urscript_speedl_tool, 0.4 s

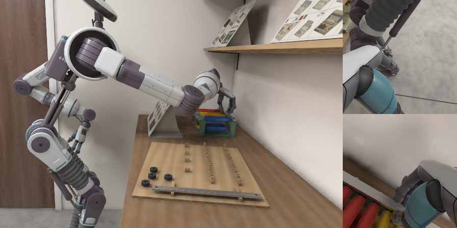R 373 346 1642, 1 100 0, 100 -1 8, 14, tips 22 40 153, 33 75 155, 9 75 154. L -646 661 1653, -62 78 8, -40 -40 83, 119, tips 21 14 152, 30 -130 154, 6 -130 154. Base. Camera 1280, 1 23 97, 100 -6 0

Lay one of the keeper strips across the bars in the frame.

speedl(in_tool([0.000, 0.000, 0.000, 0.00, 0.00, 0.00]), a=5) # right
rq_move(221) # right
set_thumb([-0.005, -0.038, 0.011]) # right
set_index([0.004, 0.021, 0.006]) # right
set_middle([0.001, 0.019, 0.006]) # right
speedl(in_tool([0.000, 0.000, 0.000, 0.00, 0.00, 0.00]), a=5) # left
rq_move(0) # left
set_thumb([0.000, 0.000, 0.000]) # left
set_index([0.000, 0.000, 0.000]) # left
set_middle([0.000, 0.000, 0.000]) # left
set_base([0.000, 0.000, 0.000])
